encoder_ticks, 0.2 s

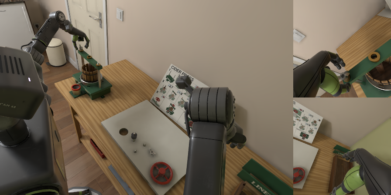R joints 126 46 -83 92 -90 97 -134, 487 -219 463, 0 0 -100, 100 0 0, 96, tips 15 -12 123, 21 106 124, 4 106 125, -13 107 122, -28 104 102. L joints 120 94 -86 50 87 -83 -34, 305 767 275, 1 0 -100, -97 -22 -1, 47, tips 15 -15 124, 24 -77 125, 6 -77 125, -10 -41 64, -21 -39 57. Torso joints 403. Base. Camera 172 -366 856, 39 63 -67, 90 -42 12
3482,2568,1106,3093,1020,3146,526,96,15,-12,123,21,106,124,4,106,125,-13,107,122,-28,104,102,3413,3120,1071,2615,3032,1104,1666,47,15,-15,124,24,-77,125,6,-77,125,-10,-41,64,-21,-39,57,403,0,0,2048

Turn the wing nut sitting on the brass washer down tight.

3482,2567,1106,3092,1020,3146,525,96,15,-12,123,21,106,124,4,106,125,-13,107,122,-28,104,102,3410,3072,1079,2519,3016,1119,1647,46,15,-15,124,24,-77,125,6,-77,125,-10,-40,65,-21,-39,59,403,0,0,2048
